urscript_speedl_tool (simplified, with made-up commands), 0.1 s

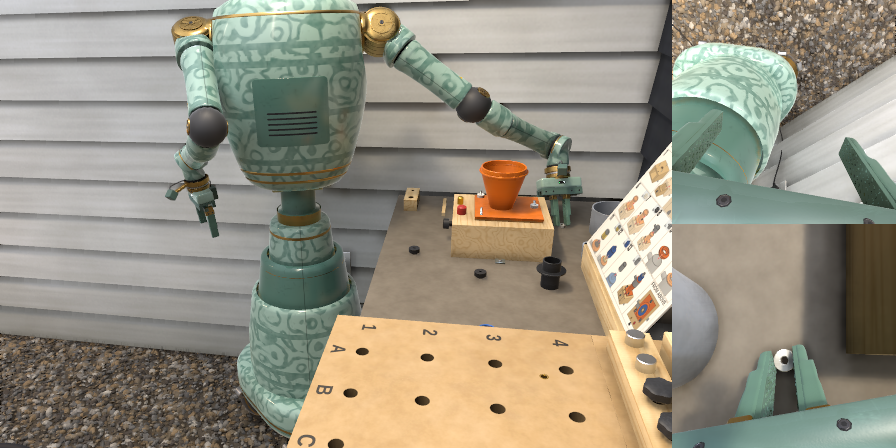R 600 659 1515, 1 88 -47, -100 0 -3, 18. L -397 667 1593, 10 99 7, -47 -1 88, 110. Base. Camera 1395, -1 39 92, 100 4 0

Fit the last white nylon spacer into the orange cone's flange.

right: speedl(in_tool([0.055, -0.002, -0.106, 0.00, 0.00, 0.00]), a=5)
right: rq_move(254)
left: speedl(in_tool([0.000, 0.000, 0.000, 0.00, 0.00, 0.00]), a=5)
left: rq_move(0)
set_base([0.000, 0.000, 0.00])
